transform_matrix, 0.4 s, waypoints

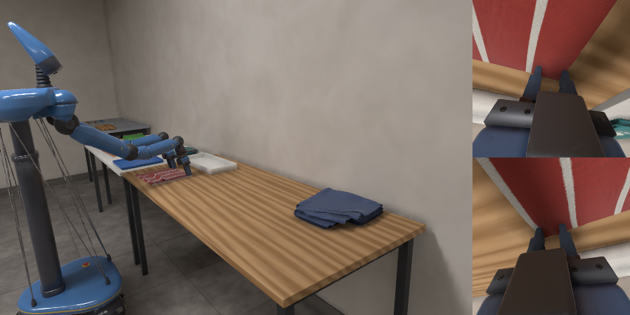R 746 -121 17, 24 1 -97, 12 99 4, 29. L 734 109 16, 21 2 -98, -15 99 -1, 35. Base. Camera -124 -2041 628, 53 81 -24, 83 -56 -5
right matrix: -0.962 0.121 0.244 0.746 0.127 0.992 0.008 -0.121 -0.241 0.039 -0.970 0.017; gripper: 0.029
left matrix: -0.965 -0.151 0.214 0.734 -0.151 0.988 0.018 0.109 -0.214 -0.015 -0.977 0.016; gripper: 0.035
base: 0.000 0.000 0.000

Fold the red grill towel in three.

right matrix: -0.964 0.122 0.237 0.746 0.129 0.992 0.014 -0.116 -0.233 0.044 -0.971 0.014; gripper: 0.017
left matrix: -0.965 -0.151 0.213 0.734 -0.153 0.988 0.011 0.104 -0.213 -0.022 -0.977 0.014; gripper: 0.017
